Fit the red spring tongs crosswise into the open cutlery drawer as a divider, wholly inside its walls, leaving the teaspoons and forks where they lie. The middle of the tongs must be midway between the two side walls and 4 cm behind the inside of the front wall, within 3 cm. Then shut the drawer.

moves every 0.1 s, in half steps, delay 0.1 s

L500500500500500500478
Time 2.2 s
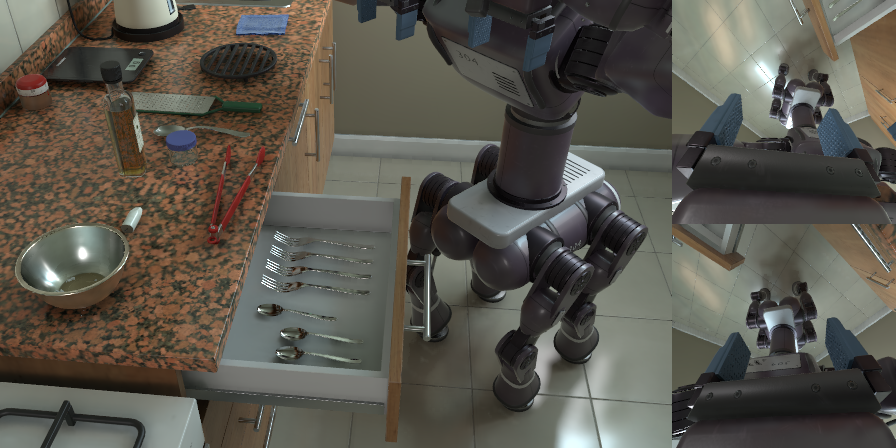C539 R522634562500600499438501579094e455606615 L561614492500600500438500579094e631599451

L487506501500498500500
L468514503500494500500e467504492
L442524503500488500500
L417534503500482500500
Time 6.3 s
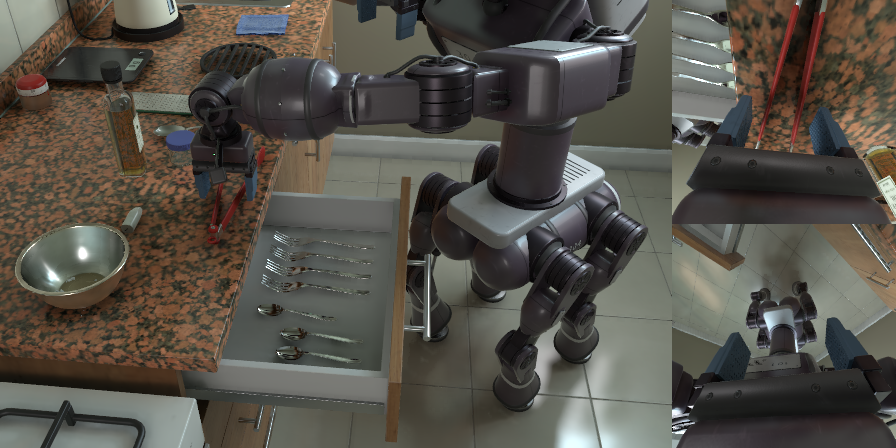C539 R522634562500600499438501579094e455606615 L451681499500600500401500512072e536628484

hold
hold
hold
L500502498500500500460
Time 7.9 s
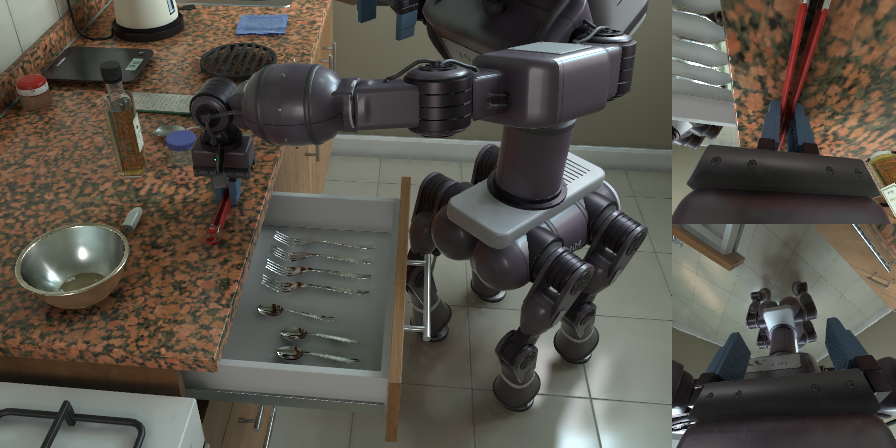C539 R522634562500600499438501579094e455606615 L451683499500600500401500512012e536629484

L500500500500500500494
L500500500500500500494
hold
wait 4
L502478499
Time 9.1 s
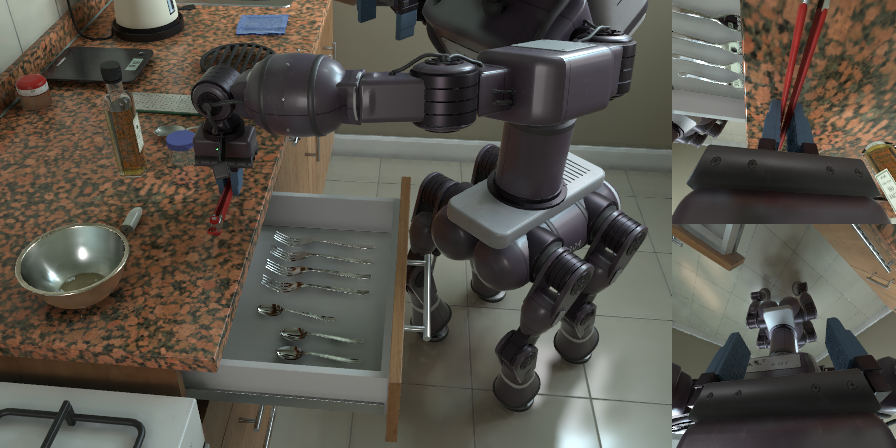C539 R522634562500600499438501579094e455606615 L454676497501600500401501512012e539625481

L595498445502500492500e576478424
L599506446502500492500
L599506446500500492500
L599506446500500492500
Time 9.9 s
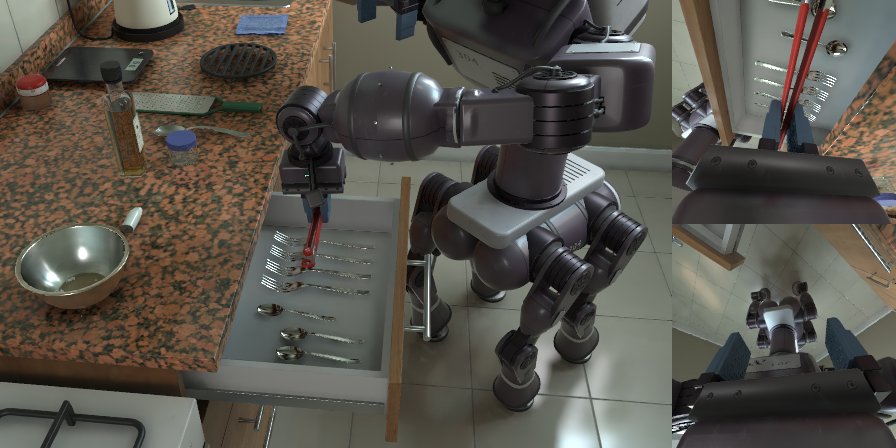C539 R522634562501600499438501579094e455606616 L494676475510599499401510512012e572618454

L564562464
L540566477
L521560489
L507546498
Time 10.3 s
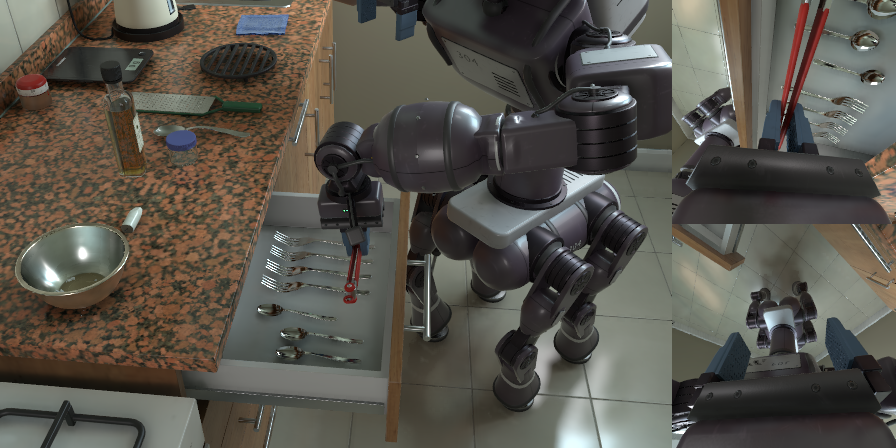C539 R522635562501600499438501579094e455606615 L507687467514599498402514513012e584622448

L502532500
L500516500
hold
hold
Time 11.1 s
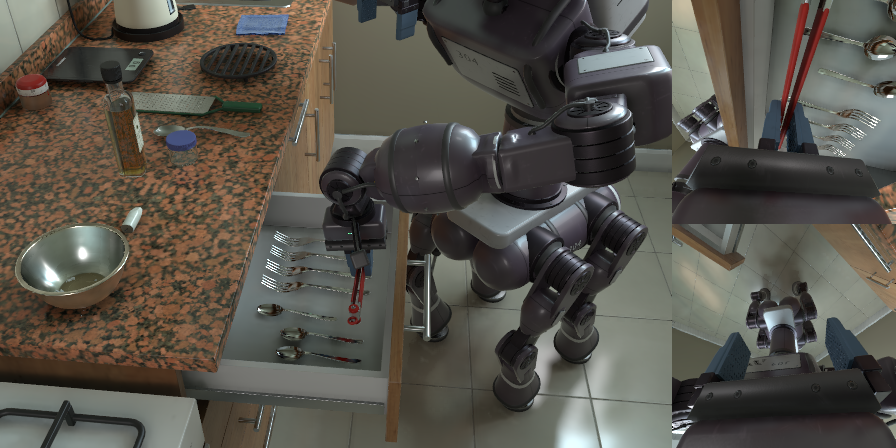C539 R522634562500600499438501579094e455606615 L508697466514599498402514513012e583626447

L494556501
L496548501
L498536501500498500500
L500530502
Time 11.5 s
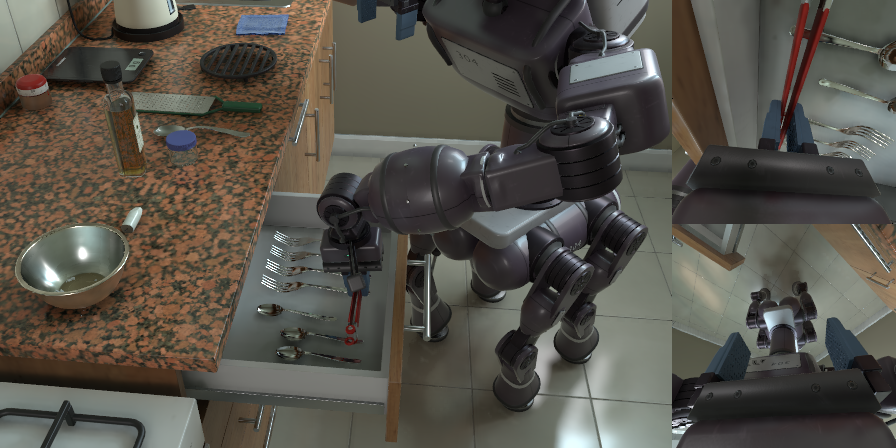C539 R522634562500600499438501579094e455606615 L507708467514599498402514512012e580632448

L500526502
L500524500
L500520500
L500512500
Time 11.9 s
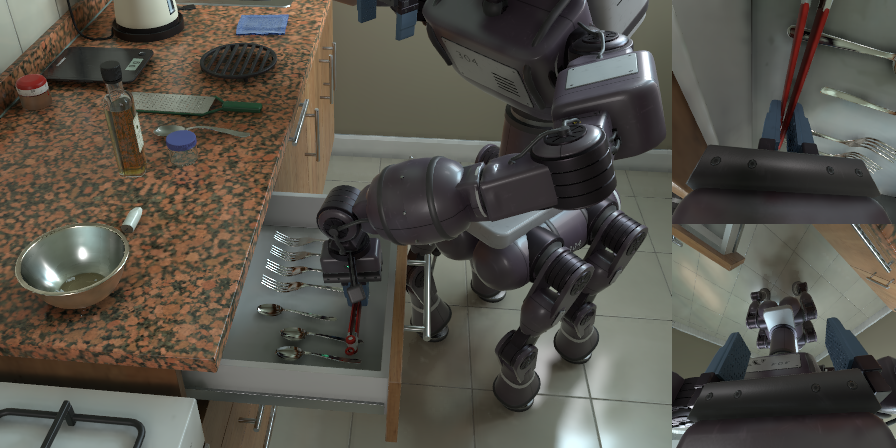C539 R522634562500600499438501579094e455606615 L507714467514599498402514512012e578635448

hold
L500500500
hold
L500500500500500500540
L500500500500500500540
L500500500500500500540
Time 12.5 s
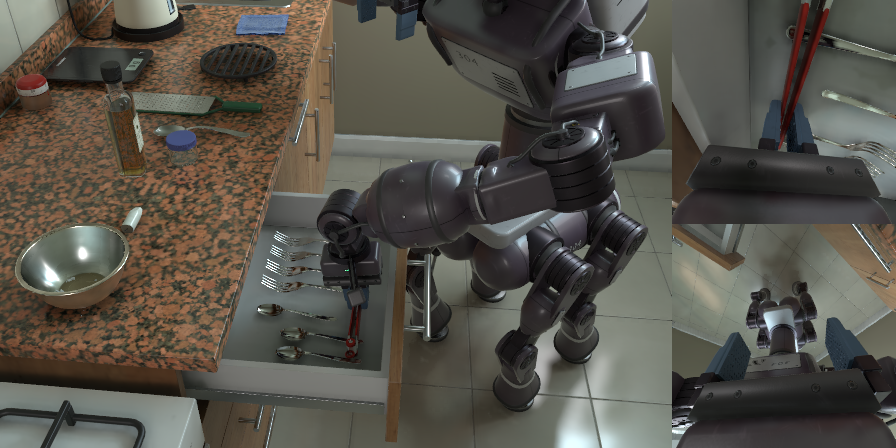C539 R522634562500600499438501579094e455606615 L507715467514599498402514512012e578636448

L500498500500500500540
L500498500500500500528
hold
hold
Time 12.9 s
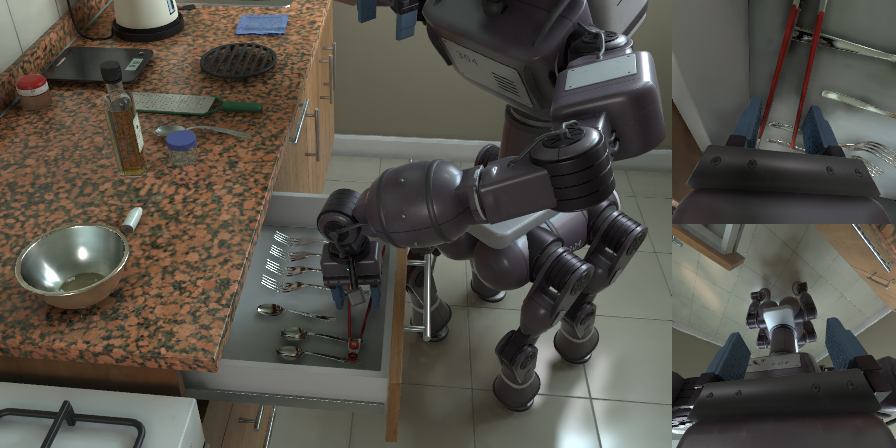C539 R522634562500600499438501579094e455606615 L507715467514599498402514512052e578636448

hold
hold
hold
L500478500e502482500
L500452500e506470499
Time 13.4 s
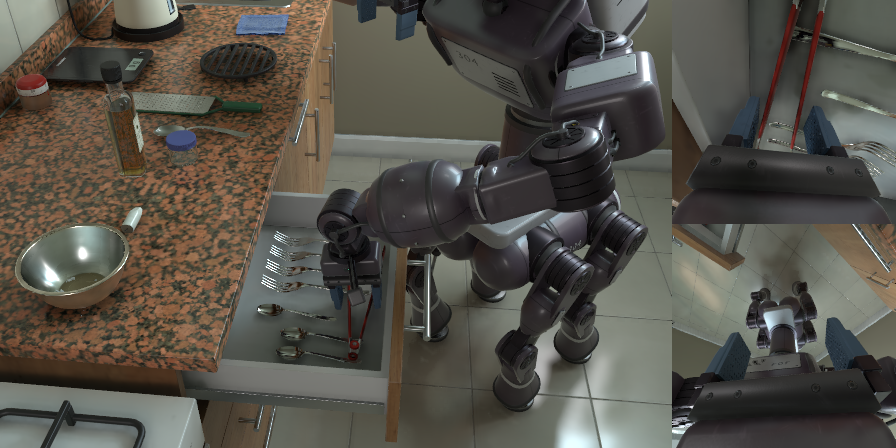C539 R522635562500600499438501579094e455606615 L507715467514599498402514512056e578636448

L498422500e515458499
L504406501e521454499
L518400500e536448496
L541410502501500504500e558452489
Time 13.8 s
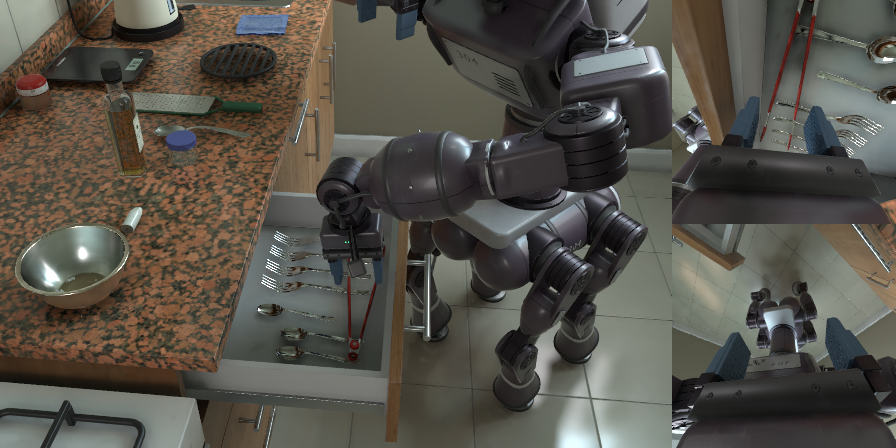C539 R522634562500600499438501579094e455606615 L508698467513599498402513512056e581628448

L567438504503500515500
L591468505503500521500
L606490505505500524500
L605496507503500523500
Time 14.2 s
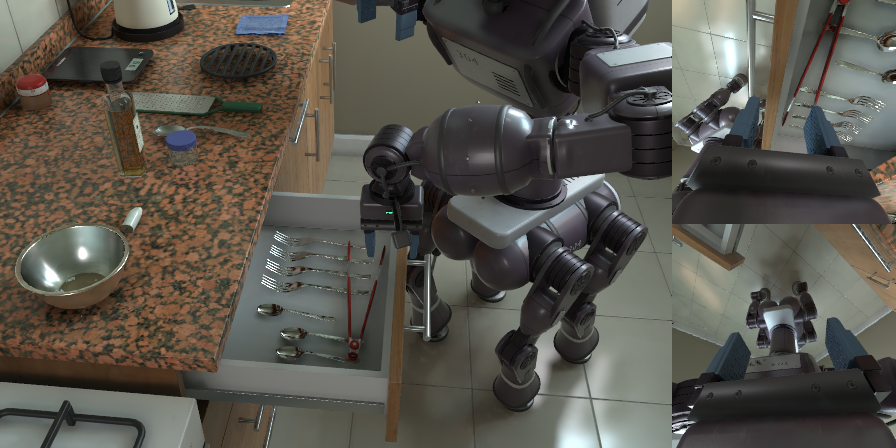C539 R522635562501600499438501579094e455606616 L523687467502600500401502512056e599620444

L605502507503500523500
L603512506505500524500
L589538505503500521500
L567566506503500515500
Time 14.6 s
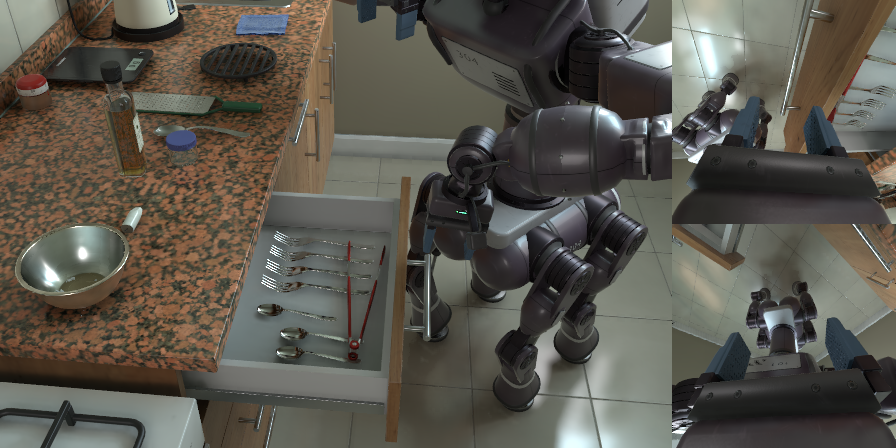C539 R522634562501600499438501579094e455606615 L545689468484599502402484512056e630620444

L534588504
L510596502e480520489
L496586501
L494566501
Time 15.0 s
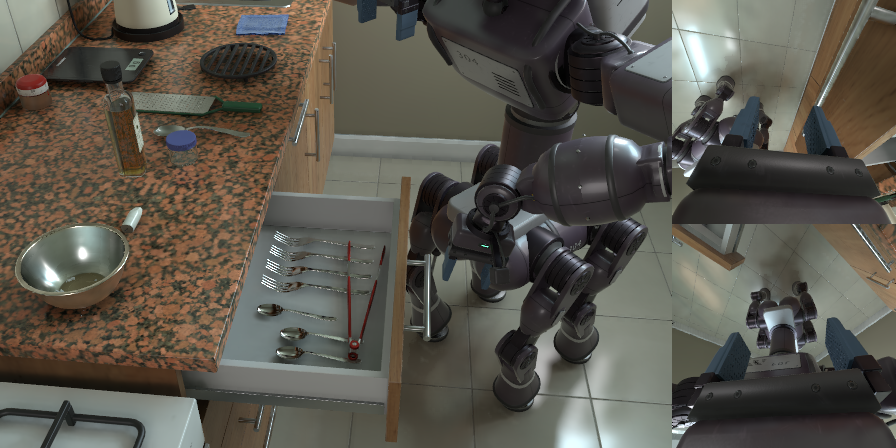C539 R522635562501600499438501579094e455606615 L552707469480598503403480512056e637624445

L496548501
L498532501
L498518501
hold
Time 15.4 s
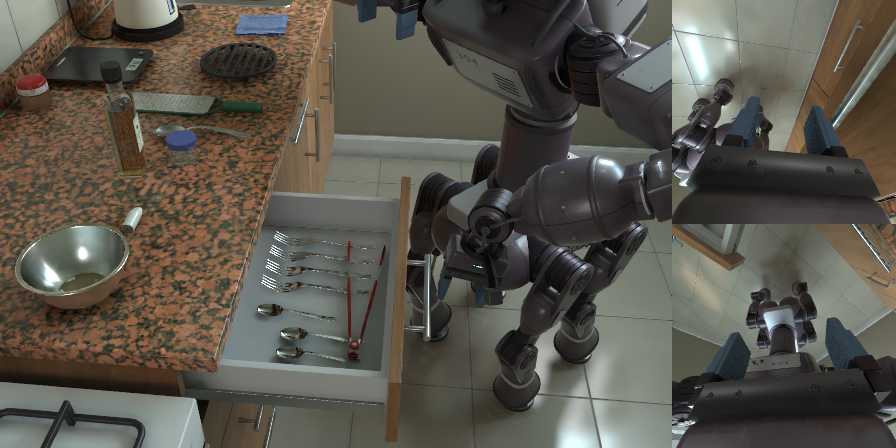C539 R522634562500600499438501579094e455606615 L550716469480598503403480512056e631628443

hold
hold
hold
L487500501
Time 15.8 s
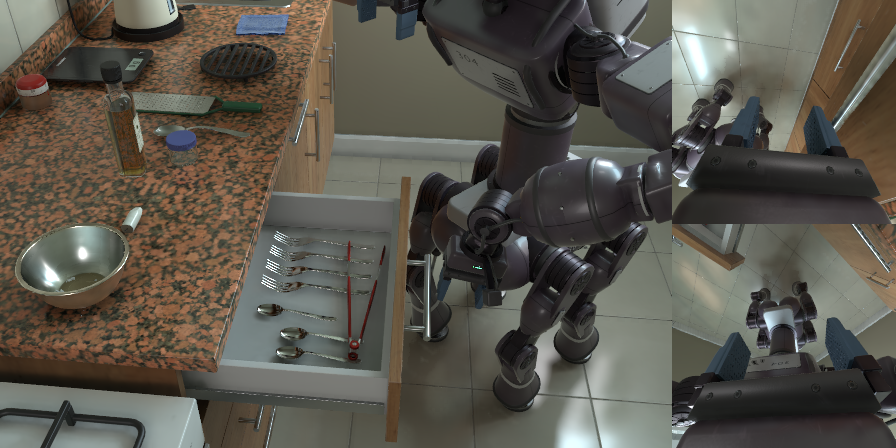C539 R522634562500600499438501579094e455606615 L550717469480598503403480512056e631629443

L473500502
L464500504500500502500
L462500503
L449500506501502506500
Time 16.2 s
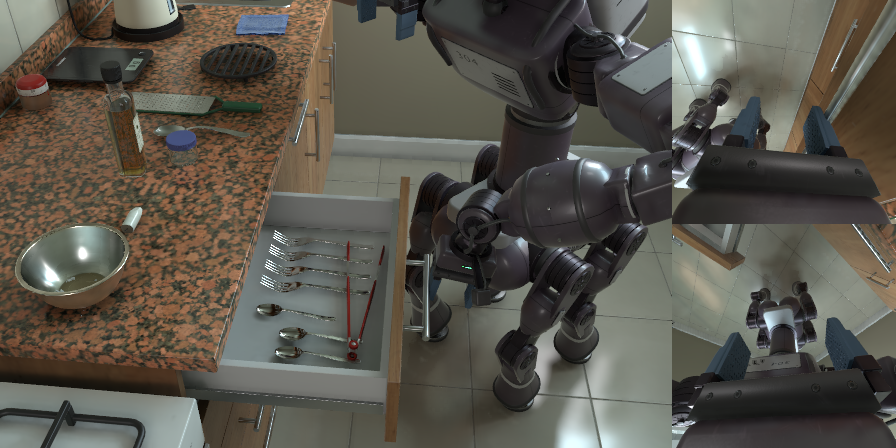C539 R522634562500600499438501579094e455606615 L545717470479598502403479511055e627630442

L433502507502502509500
L418504509502500511500e433510496
L407504511501500513500
L401504511501500515500
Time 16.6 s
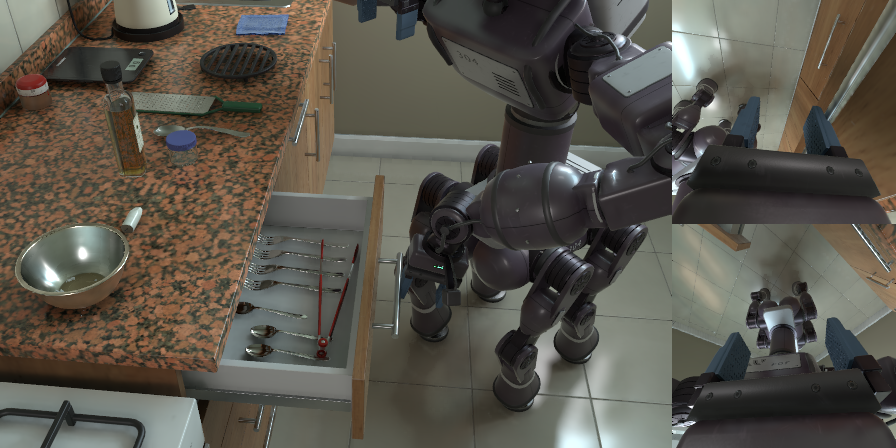C539 R523634562500600499438501579094e455606615 L531717471474596503404474511055e616632441

L398506513502502517500
L398506513502502517500
L398506513502500517500e430522510
L400506513502500517500e431522512
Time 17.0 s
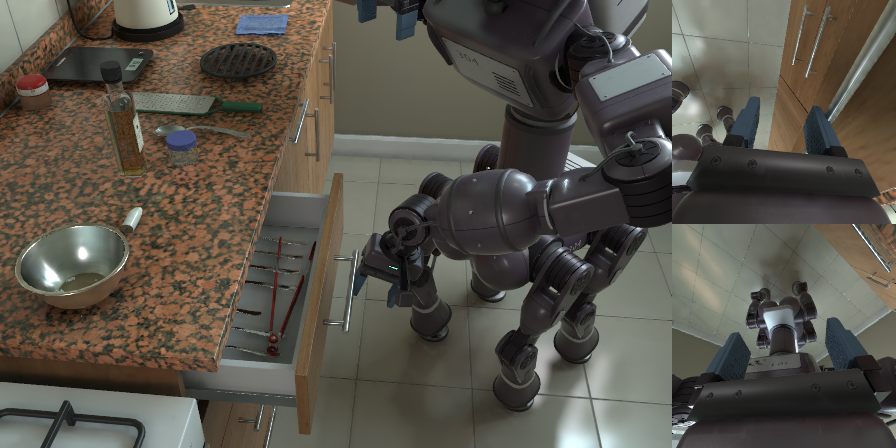C539 R522634562500600499438501579094e455606615 L510718474463593505408463511055e601637441

L401504511502500517500e435524515
L405504512502502517500e439526516
L411504510501500515500e440522519
L424502509500500508500
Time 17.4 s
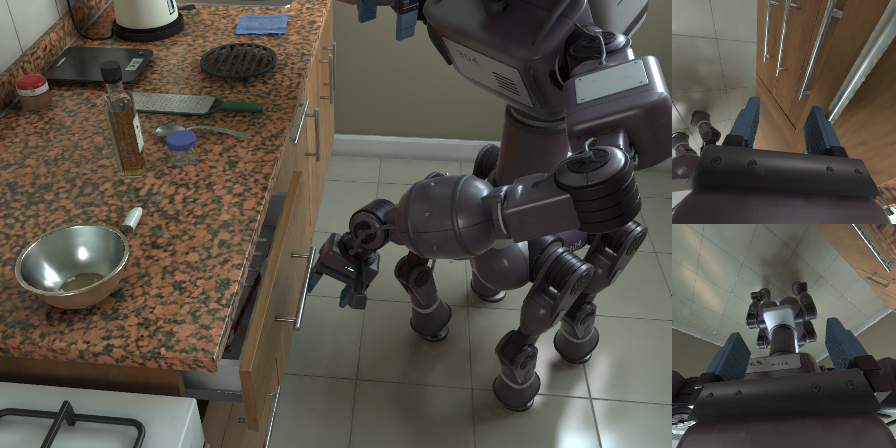C539 R522634562500600499438501579094e455606615 L490719477453588506413452510056e587642445

L432500508
L445498507
L455498506
L468498503
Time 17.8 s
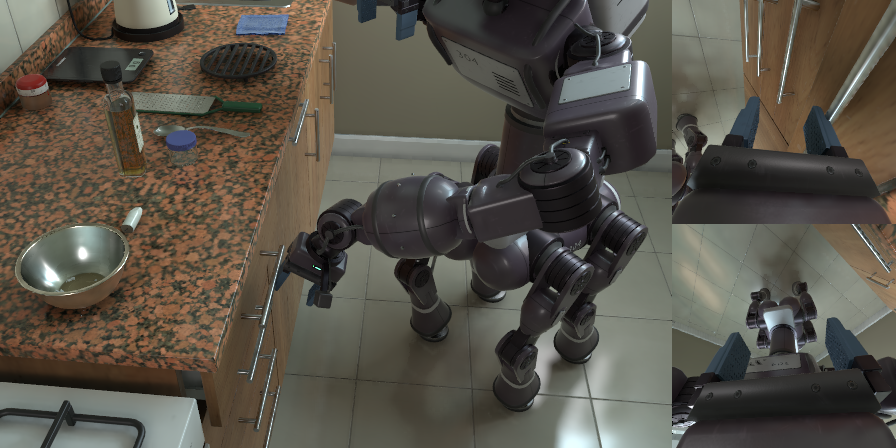C539 R522634562500600499438501579094e455606615 L477720478451587506414451510056e576645449

L477498503
L487498501
hold
hold
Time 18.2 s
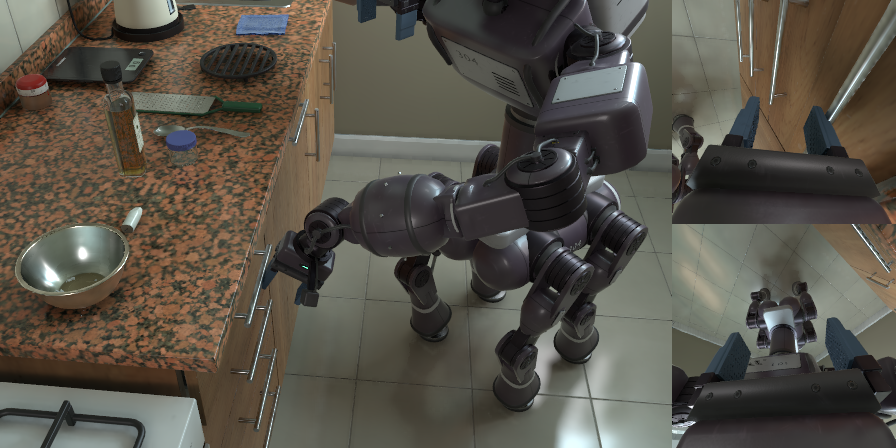C539 R522634562500600499438501579094e455606615 L472719479451587506414450510056e572646451

hold
hold
hold
hold
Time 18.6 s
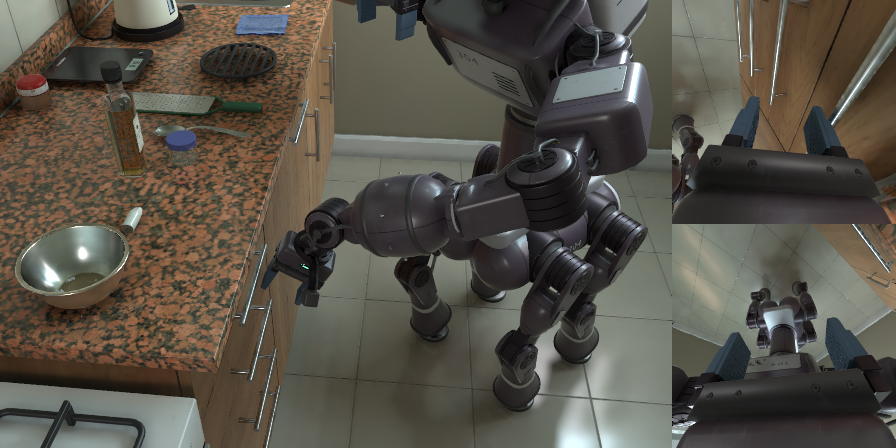C539 R522635562501600499438501579094e455606615 L473719479451587506414450510056e572646451

L500500500
L496502501
L494502501
L491500502
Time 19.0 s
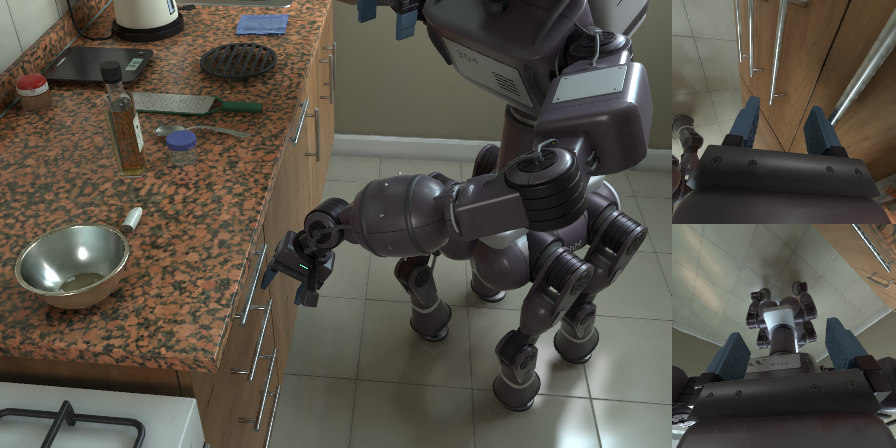C539 R522634562500600499438501579094e455606615 L472719479451587506414450510056e572647451

L492500500
L492500500
L492500500
L492500500
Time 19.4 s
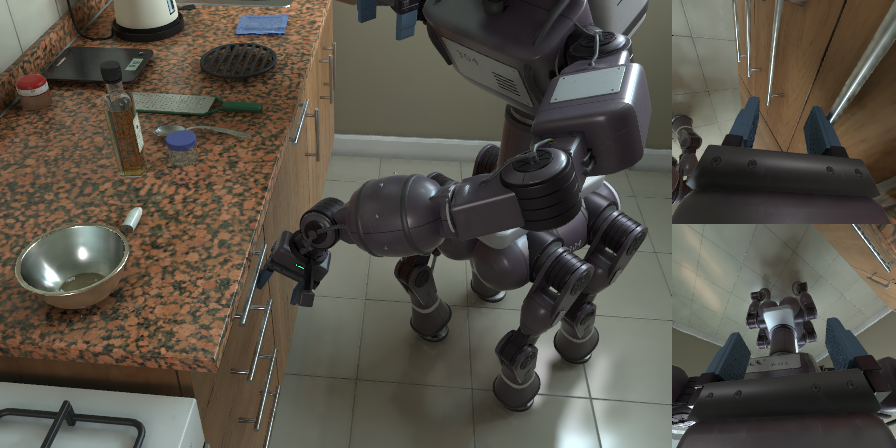C539 R522634562500600499438501579094e455606615 L470719479451587506414450510056e570647452

L491500502
L491500502
L489500502
L500500500
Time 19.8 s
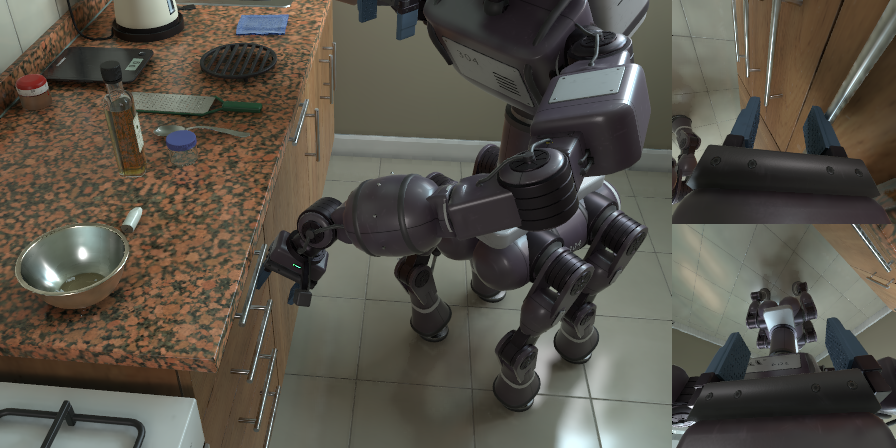C539 R523634562500600499438501579094e455606615 L470719479451587506414450510054e569647452

hold
hold
hold
hold
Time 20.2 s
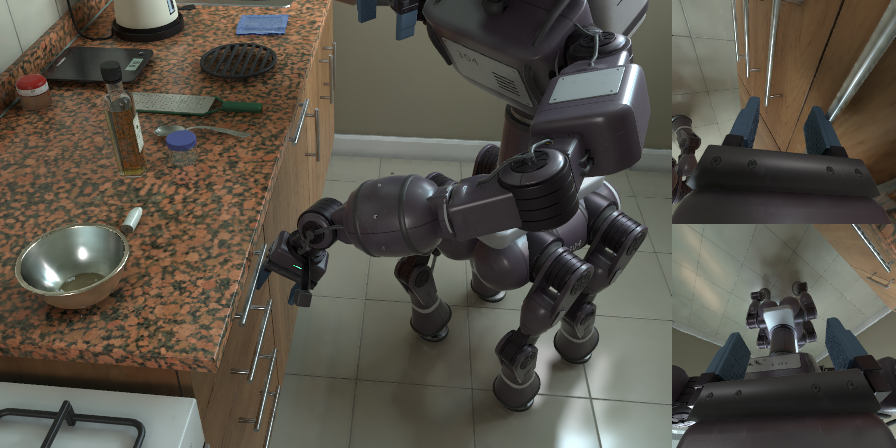C539 R522634562500600499438501579094e455606615 L470720479451587506414450510056e570648452

hold
L521490499
L544480496
L570472492
L582468491
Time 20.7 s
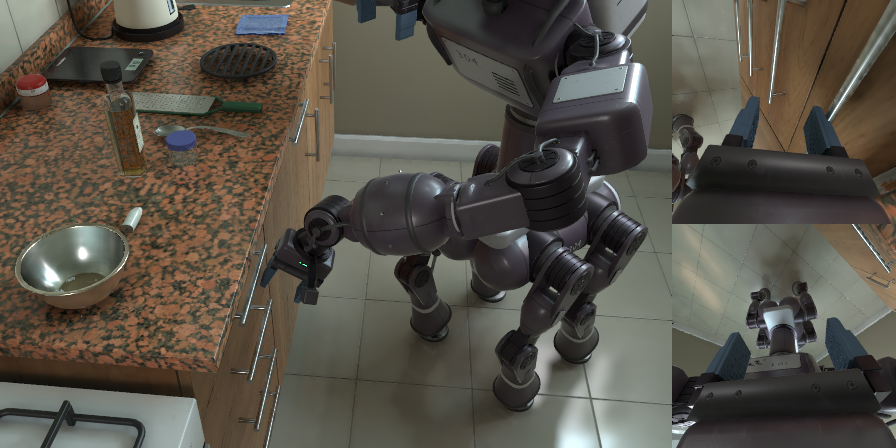C539 R522634562500600499438501579094e455606615 L474717479450587506414450510056e574646450

L580470490e572466472
L568474492
L548480495
L533488498
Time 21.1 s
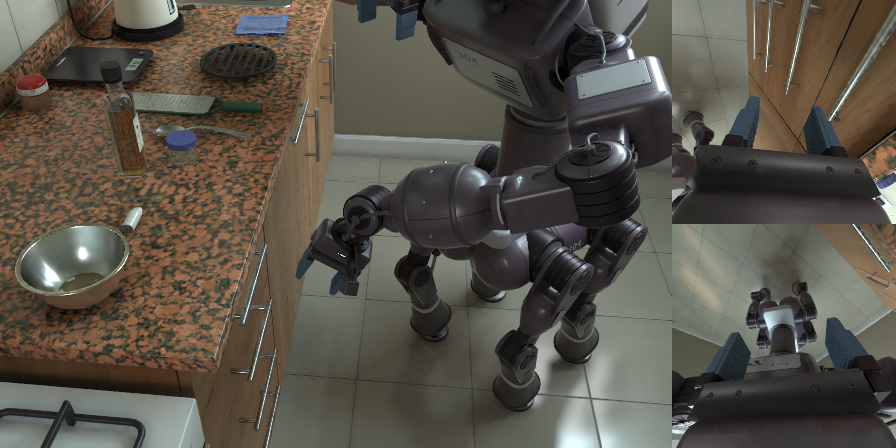C539 R522634562501600499438501579094e455606615 L490711477450587506414450510056e588639444

L517496498
hold
L500500500
hold
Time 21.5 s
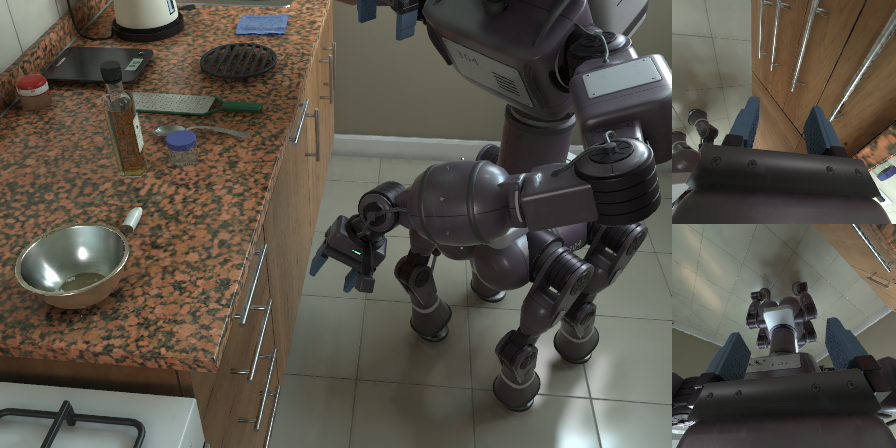C539 R522634562500600499438501579094e455606615 L494709476450587506414450510056e593638443

hold
hold
hold
hold
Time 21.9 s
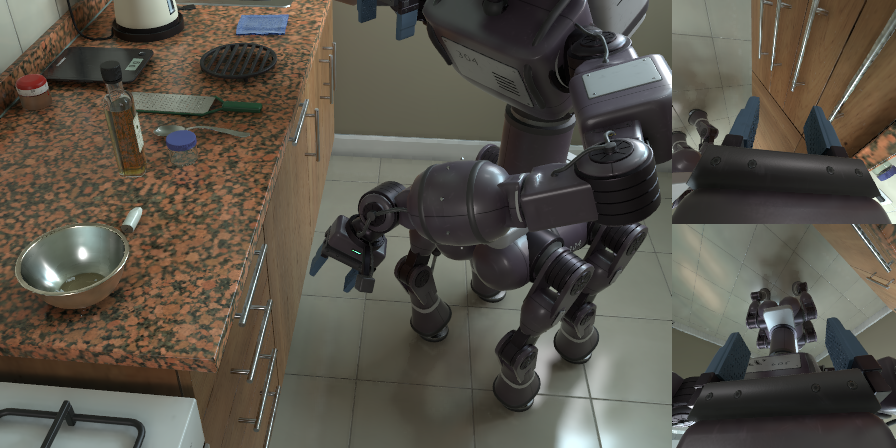C539 R522634562500600499438501579094e455606615 L494709476451587506414450510056e593638443

hold
hold
hold
hold
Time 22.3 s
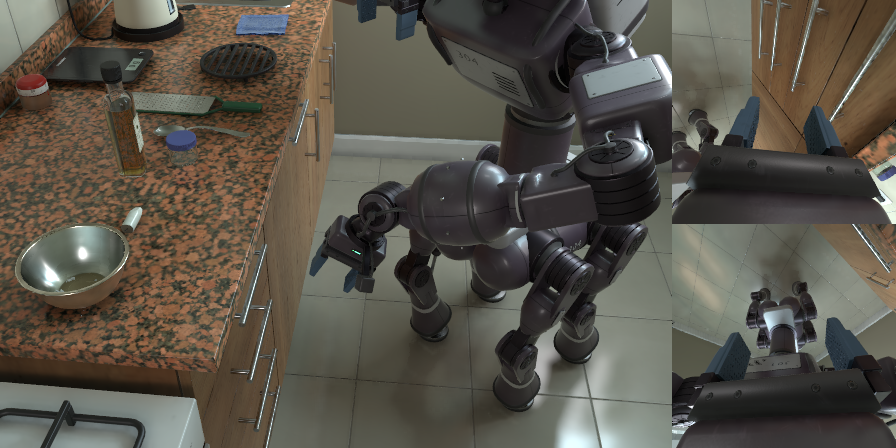C539 R522634562500600499438501579094e455606615 L494709476451587506414450510056e592638443

done
